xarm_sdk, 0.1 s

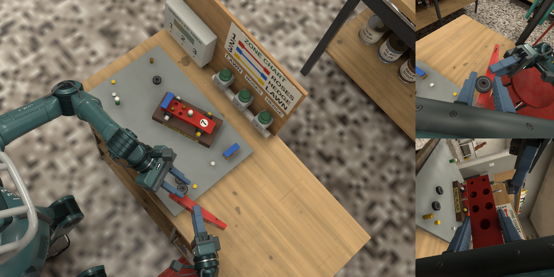R 514 -142 172, 28 96 0, 1 0 100, 44. L 498 -78 244, 48 -65 -59, -80 -60 1, 29. Base. Camera 299 -289 1420, 26 24 -94, 88 -46 12
right.set_servo_cartesian([514.0, -142.2, 171.9, 90.1, -0.7, 163.9])
right.set_gripper_position(337)
left.set_servo_cartesian([498.3, -77.9, 244.2, 179.4, -54.2, -52.7])
left.set_gripper_position(222)
base.move(0.0, 0.0, 0.0)

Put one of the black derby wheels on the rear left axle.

right.set_servo_cartesian([513.9, -142.3, 172.3, 90.1, -0.7, 163.9])
right.set_gripper_position(263)
left.set_servo_cartesian([498.0, -80.6, 240.5, 179.3, -54.2, -52.7])
left.set_gripper_position(0)
base.move(0.0, -0.3, 0.0)
